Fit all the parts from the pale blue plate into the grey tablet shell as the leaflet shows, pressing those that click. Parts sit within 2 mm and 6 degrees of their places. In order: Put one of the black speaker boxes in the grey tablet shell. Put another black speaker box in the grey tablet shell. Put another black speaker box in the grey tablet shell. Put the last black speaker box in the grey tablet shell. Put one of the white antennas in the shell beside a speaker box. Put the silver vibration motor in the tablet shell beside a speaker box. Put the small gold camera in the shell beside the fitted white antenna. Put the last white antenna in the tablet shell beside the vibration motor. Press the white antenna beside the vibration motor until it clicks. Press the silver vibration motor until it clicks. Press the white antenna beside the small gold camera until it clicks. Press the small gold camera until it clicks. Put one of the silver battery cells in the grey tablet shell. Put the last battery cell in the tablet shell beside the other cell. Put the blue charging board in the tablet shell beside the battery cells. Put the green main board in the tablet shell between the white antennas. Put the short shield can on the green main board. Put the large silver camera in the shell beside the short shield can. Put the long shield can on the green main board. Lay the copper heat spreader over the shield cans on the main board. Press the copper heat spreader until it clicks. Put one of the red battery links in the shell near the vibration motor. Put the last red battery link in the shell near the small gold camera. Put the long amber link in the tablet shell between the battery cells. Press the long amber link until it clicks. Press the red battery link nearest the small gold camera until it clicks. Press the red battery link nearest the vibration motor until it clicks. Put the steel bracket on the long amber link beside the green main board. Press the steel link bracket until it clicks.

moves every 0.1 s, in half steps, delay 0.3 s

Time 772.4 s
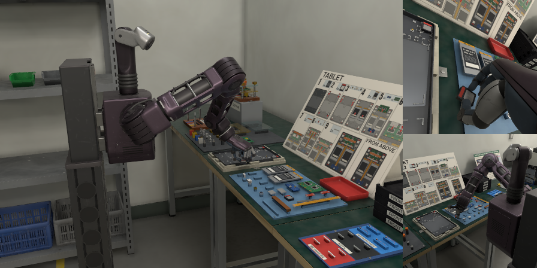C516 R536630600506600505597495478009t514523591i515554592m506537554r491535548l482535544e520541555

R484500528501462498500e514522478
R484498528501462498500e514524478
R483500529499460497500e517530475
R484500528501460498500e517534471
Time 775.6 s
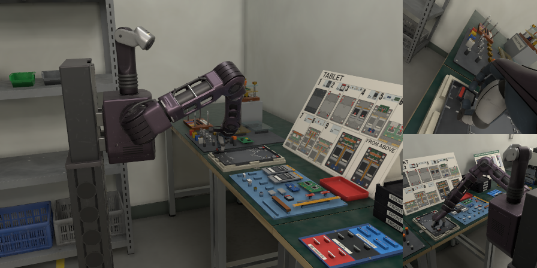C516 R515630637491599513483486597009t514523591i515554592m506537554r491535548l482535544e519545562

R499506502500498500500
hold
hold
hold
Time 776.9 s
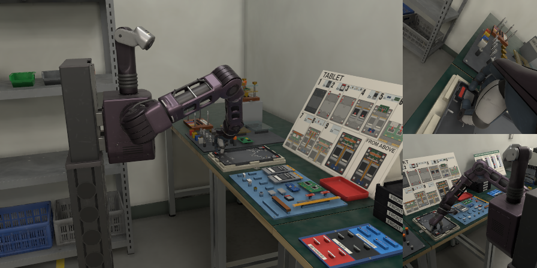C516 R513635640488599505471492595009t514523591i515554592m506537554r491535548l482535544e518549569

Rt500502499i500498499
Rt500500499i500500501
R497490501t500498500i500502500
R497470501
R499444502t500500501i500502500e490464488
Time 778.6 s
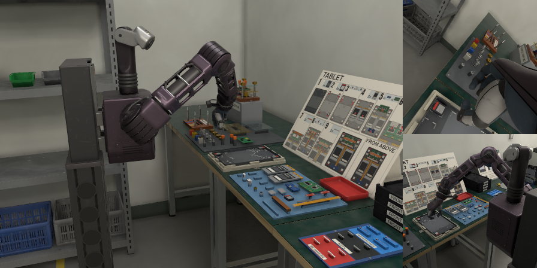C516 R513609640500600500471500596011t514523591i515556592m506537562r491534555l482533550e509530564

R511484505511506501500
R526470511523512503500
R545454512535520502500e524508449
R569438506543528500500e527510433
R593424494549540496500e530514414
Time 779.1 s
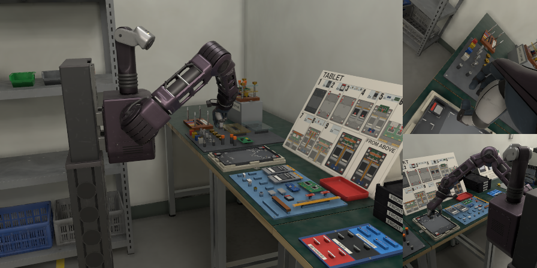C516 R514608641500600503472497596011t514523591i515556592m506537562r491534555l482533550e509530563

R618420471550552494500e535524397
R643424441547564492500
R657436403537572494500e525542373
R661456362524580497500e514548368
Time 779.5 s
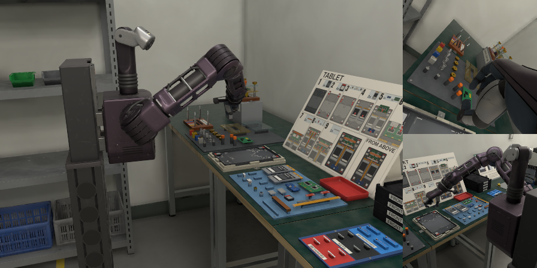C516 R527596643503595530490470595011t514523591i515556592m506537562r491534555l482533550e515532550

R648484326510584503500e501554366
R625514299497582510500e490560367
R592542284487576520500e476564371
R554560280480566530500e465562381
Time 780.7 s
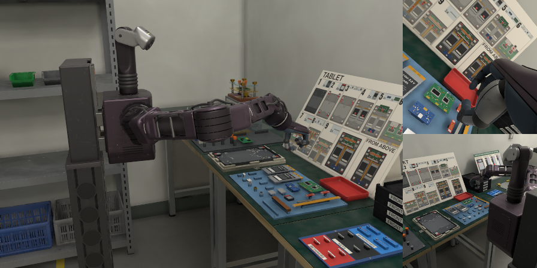C516 R573603548512599505592487538011t514523591i515556592m506537562r491534555l482533550e506561483

hold
R498498504
hold
hold
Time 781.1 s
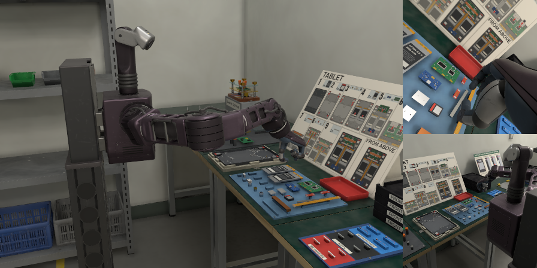C516 R567608539500600500594500535011t514523591i515556592m506537562r491534555l482533550e502564479

R499520502t500497500i499503500
R499544502502500501500
R500572500504500502500t500498500
R500586500504498502500
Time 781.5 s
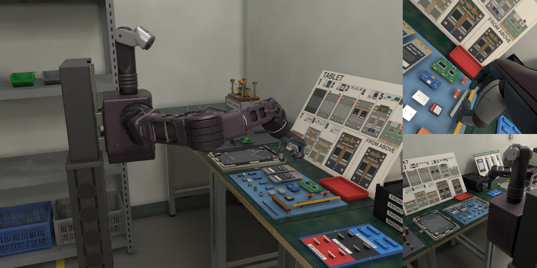C516 R567608539500600500594500535011t514523591i515556592m506537562r491534555l482533550e502564479

R498592499504498500500
R497586501504500500500
R497568501504500500500
R499548502
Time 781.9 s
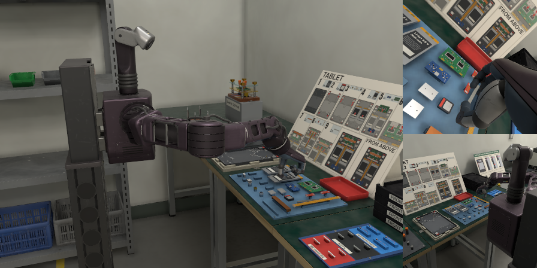C516 R567623539499600502593501536015t514520591i514559592m506537562r491534555l482533550e502568479

R499524502
hold
hold
hold
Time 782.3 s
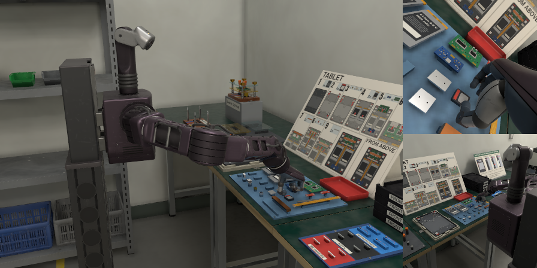C516 R567636539498600504593500536015t514520591i514559592m506537562r491534555l482533550e503574479

R499504502
R498512504e503496504
R496514503
R497510501500502500500
R497506501
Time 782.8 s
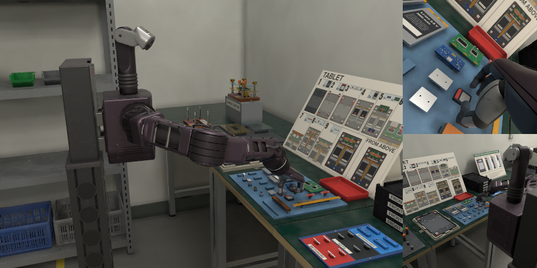C516 R567636539499600505593500536015t514520591i514559592m506537562r491534555l482533550e503574479

hold
R499500502
hold
hold
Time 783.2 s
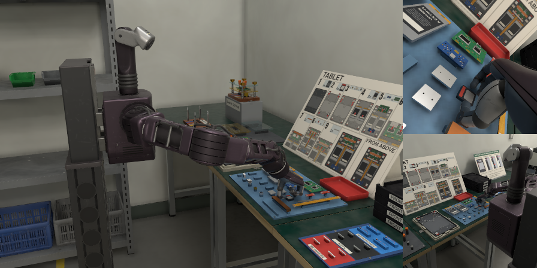C516 R567639539498600505594500535015t514520591i514559592m506537562r491534555l482533550e504574480

Rt501505500i501495500
hold
Rt500504500i501494500
Rt500501500i501494500
Rt499499499i500497498
Rt500503498i500496497m500500497r500500498l500500498
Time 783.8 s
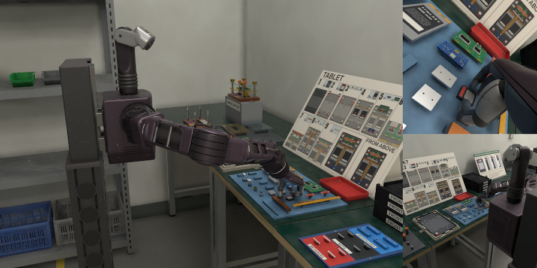C516 R567639539499600505594500535010t515524591i515555592m506537562r491534555l482533550e504574480

R499496502i500498498
R499486502t501506498i501496499r500500498
R497470505500498500500m500500497r500500498l501500498
R493452510500494500500i501495498r500500498
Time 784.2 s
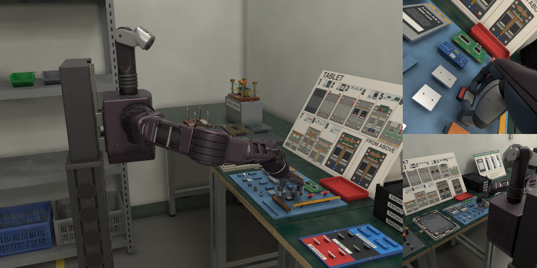C516 R567639539498600505594500535010t514522591i515553591m506537562r491534555l482533549e504574480

R485454526499486502500m500500497r500500498l501500498
R472472546497476501500
R463490564496466503500m500500497r500500498l500500498
R459496571496462503500
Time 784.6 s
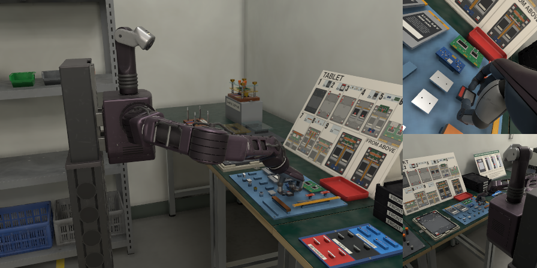C516 R567634540498600505593500537009t515524590i515554592m506537558r492534552l482533547e503572479

R459498571496460503500
R459500567497462501500e526488529
R459500567497460501500t500504498r500501499l500501499
R460498565496462503500
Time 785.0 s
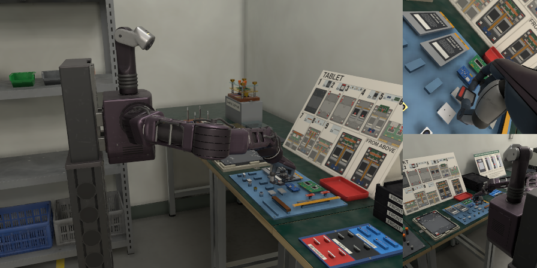C516 R560630551496600502583502555009t515524591i515554592m506537555r492534550l482533545e506571482

R460500565496462503500
R460500565496462503500
R460500565496462503500
R463498564496462503500
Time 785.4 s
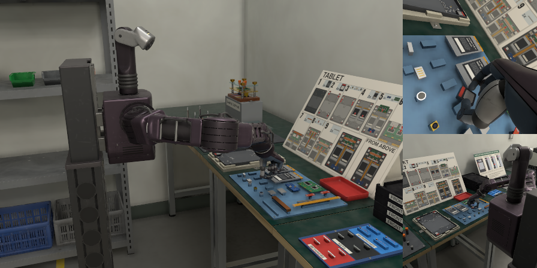C516 R553630562496600499568504573009t515524591i515554592m506537554r492535549l482534544e511568488

R463498564496462503500
R461498563496460503500e528494550
R461500563497462501500e526490554
R460500565497462501500
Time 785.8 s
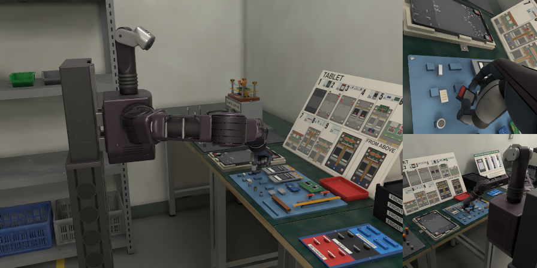C516 R545630576495600494543508590009t515524591i515554592m506537554r492535549l482534544e518568497

R459500567496462503500
R460498565496462503500
R459498567496462503500
R458500568496462503500
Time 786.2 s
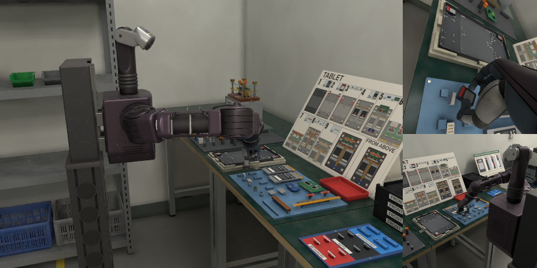C516 R537630589496599490517511598009t515524591i515554592m506537554r492535549l482534544e523566508

R459500567496462503500
R462500561499466502500e511508566
R467504551499472502500e507504557
R478516534500482500500e504510540
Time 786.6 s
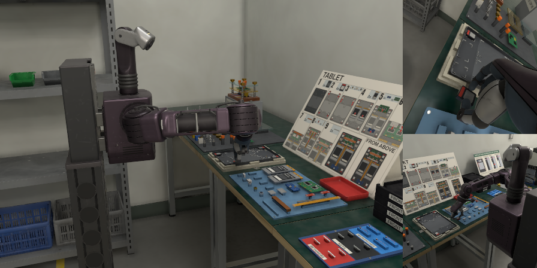C516 R529630602497599486490514598009t515524591i515554592m506537554r492535549l482534544e528568522

R488518519e502514521
R495510506500498500500
hold
hold
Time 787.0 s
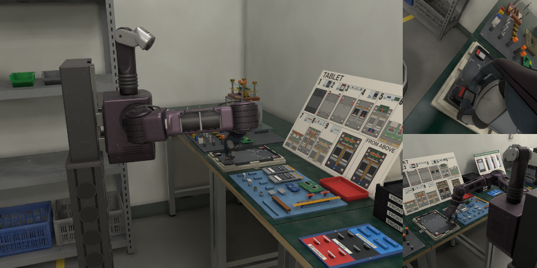C516 R523631612499599484471514595009t515524591i515554592m506537554r492535549l482534544e529569534

hold
R497502501499500506500
R498506499498500513500
R500510500500500513500
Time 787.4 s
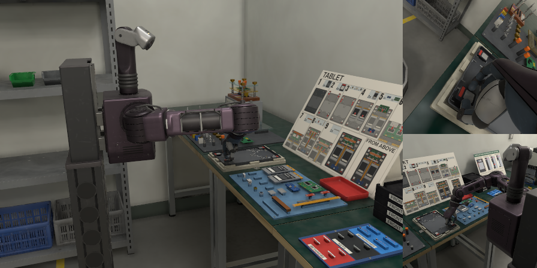C516 R522633613499599484469514594009t515524591i515554592m506537554r492535549l482534544e530571535

R500510500500502509500
R499510502
R497510501499500502500
hold
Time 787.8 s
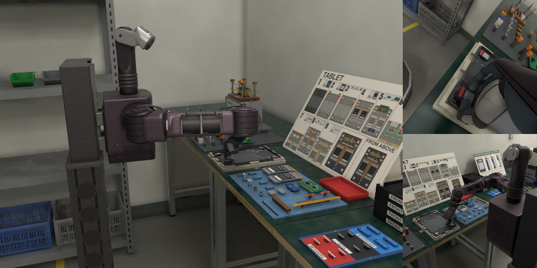C516 R522634613492598484468512594009t515524591i515554592m506537554r492535549l482534544e530574535

hold
hold
Rt500502499i500497499
Rt500499500i500499500
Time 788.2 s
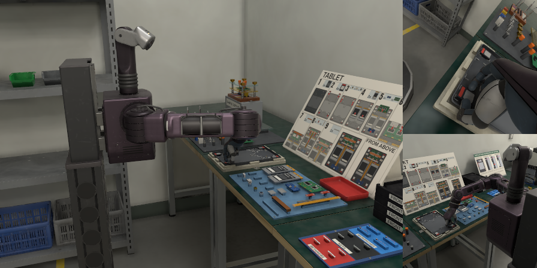C516 R522636613490598484468512594009t515524591i515554592m506537554r492535549l482534544e530575535

Rt500498500i500502500
hold
hold
hold
R497490501500502500500
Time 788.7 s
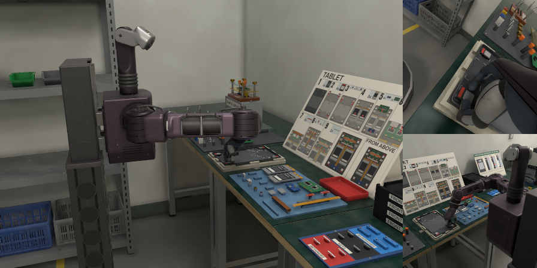C516 R522636613490598484468512594011t515523590i515554592m506537554r492535549l482534544e530575535

R498474499500504500500
R502470492501514498500t500501500i500501500m500500502r500500501l500500501
R507482486499524497500m500500505r500498503
R510494480500534496500l500499504
R508498480500538496500m500500505r500500504e494468468
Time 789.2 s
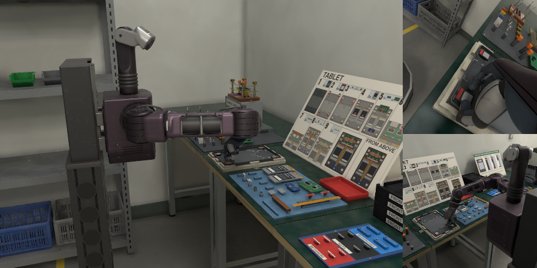C516 R522634613490598484469512594012t515522591i515556592m506537554r492535549l482534544e530574534

R508500480501540494500
R508498480501540494500m499500503r500501503l500500501
R508498480500540496500r500500502l500500501
R508500480500540496500l500500501
